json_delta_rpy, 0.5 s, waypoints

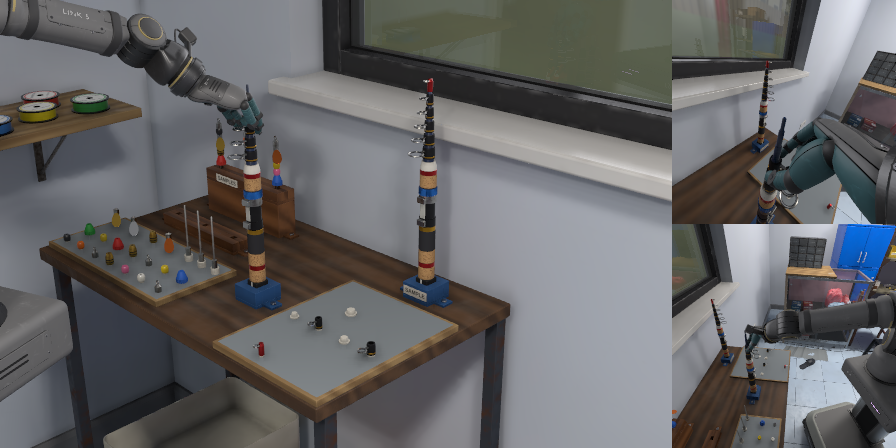R 587 -134 311, 55 -5 -83, -9 -100 0, 13, tips 13 22 105, 12 57 106, 6 36 61. Base. Camera -677 -905 748, 83 41 -38, 43 -90 -2

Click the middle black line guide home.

{"arm": {"position": {"x": -19.8, "y": 9.0, "z": 4.6}, "rotation": {"roll": 0.4, "pitch": 0.5, "yaw": -0.3}, "thumb": {"thumb_x": 0.0, "thumb_y": -0.2, "thumb_z": 0.0}, "index": {"index_x": -0.1, "index_y": -0.2, "index_z": -0.1}, "middle": {"middle_x": 0.0, "middle_y": 0.0, "middle_z": 1.7}}, "base": {"forward": -0.1, "left": 0.1, "turn_left": 0.0}}
